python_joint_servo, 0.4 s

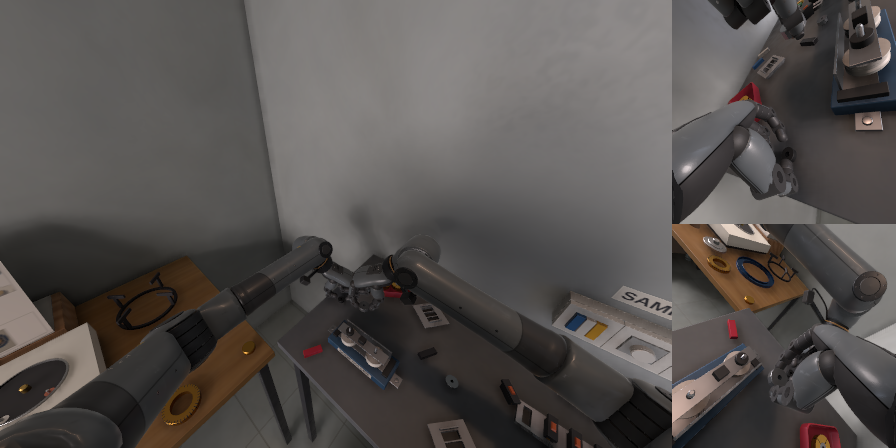R joints 47 40 -48 108 71 -67 -13, 537 10 118, 1 0 -100, 23 97 0, 11, tips 17 27 123, 25 64 125, 6 45 64, -14 43 56. L joints 46 31 -40 73 79 -69 -52, 629 84 12, 0 0 -100, -13 99 0, 14, tips 17 -25 107, 26 -67 109, 6 -44 75, -13 -40 67. Torso joints 695. Base. Camera 138 16 620, 83 15 -54, 18 -98 0
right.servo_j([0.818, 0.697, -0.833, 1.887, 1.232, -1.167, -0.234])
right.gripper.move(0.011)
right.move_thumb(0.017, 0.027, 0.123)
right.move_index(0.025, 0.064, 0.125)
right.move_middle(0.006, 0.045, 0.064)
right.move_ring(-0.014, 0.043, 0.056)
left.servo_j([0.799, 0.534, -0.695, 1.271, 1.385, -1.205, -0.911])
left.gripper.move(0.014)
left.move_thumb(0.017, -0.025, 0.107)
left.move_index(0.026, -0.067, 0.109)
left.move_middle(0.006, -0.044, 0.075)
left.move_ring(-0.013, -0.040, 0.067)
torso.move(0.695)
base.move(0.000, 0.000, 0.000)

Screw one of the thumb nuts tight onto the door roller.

right.servo_j([0.777, 0.667, -0.895, 2.004, 1.116, -1.156, -0.111])
right.gripper.move(0.000)
right.move_thumb(0.019, 0.036, 0.121)
right.move_index(0.024, 0.055, 0.122)
right.move_ring(-0.013, 0.043, 0.056)
left.servo_j([0.799, 0.533, -0.695, 1.271, 1.384, -1.204, -0.910])
left.move_thumb(0.018, -0.025, 0.107)
left.move_middle(0.006, -0.044, 0.074)
left.move_ring(-0.013, -0.040, 0.066)
